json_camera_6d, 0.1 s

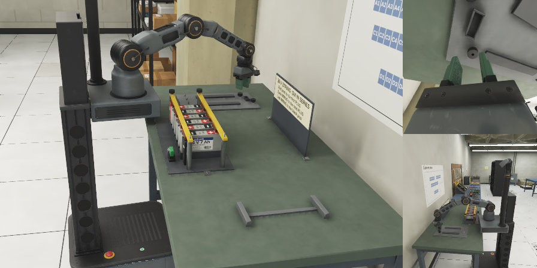R 207 -246 2131, -4 91 42, -72 26 -64, 38. Base. Camera 739, 4 -90 -42
{"arm": {"position": [0.207, -0.246, 2.131], "rotation": [0.688, 0.332, -0.645, -0.724, 0.263, -0.637], "gripper": 0.038}, "base": [0.000, 0.000, 0.000]}

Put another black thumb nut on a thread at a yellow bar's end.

{"arm": {"position": [0.206, -0.247, 2.130], "rotation": [0.689, 0.330, -0.646, -0.724, 0.266, -0.636], "gripper": 0.038}, "base": [-0.002, 0.000, 0.001]}
